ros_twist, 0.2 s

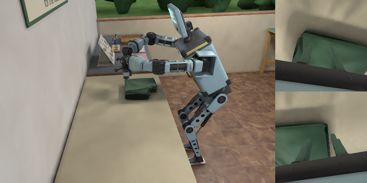R 627 -90 921, 4 7 -100, 14 -99 -6, 50. L 640 102 908, 3 1 -100, 0 -100 -1, 40. Base. Camera 619 1917 1764, -3 -89 -46, -100 5 -3

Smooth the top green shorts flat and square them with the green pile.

right_twist: {linear: {x: -0.044, y: -0.080, z: 0.039}, angular: {x: 0.35, y: -0.07, z: 0.62}}
right_gripper: {position: 0.056}
left_twist: {linear: {x: -0.001, y: -0.075, z: 0.007}, angular: {x: 0.00, y: 0.00, z: 0.00}}
left_gripper: {position: 0.040}
cmd_vel: {linear: {x: 0.000, y: 0.000}, angular: {z: 0.00}}
